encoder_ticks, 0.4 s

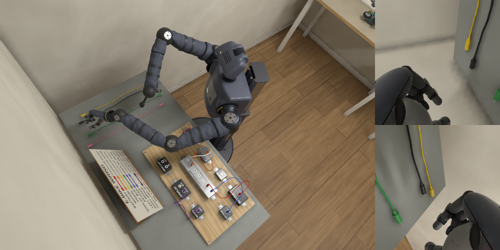R joints 115 9 -127 95 114 -105 108, 414 -140 109, -66 -26 -70, 53 -82 -20, 10, tips 15 29 124, 16 65 125, 6 43 74, -10 40 66, -22 39 59. L joints 76 15 -70 56 35 -40 -27, 824 92 131, 72 38 -58, -48 88 -2, 10, tips 15 -29 124, 15 -65 125, 7 -43 74, -10 -40 66, -21 -39 60. Torso joints 644. Base. Camera 523 755 1448, -17 -42 -89, -98 14 12
3360,2146,605,3130,3346,853,3281,10,15,29,124,16,65,125,6,43,74,-10,40,66,-22,39,59,2912,2215,1252,2688,2450,1595,1737,10,15,-29,124,15,-65,125,7,-43,74,-10,-40,66,-21,-39,60,644,0,0,2048

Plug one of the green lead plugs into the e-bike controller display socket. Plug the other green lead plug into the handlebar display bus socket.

3267,2036,526,3040,3332,776,3313,10,15,29,124,15,65,125,6,43,74,-10,41,66,-21,39,59,2864,2169,1247,2580,2403,1698,1741,10,15,-29,124,15,-65,125,6,-44,73,-10,-41,66,-21,-39,59,644,0,0,2048
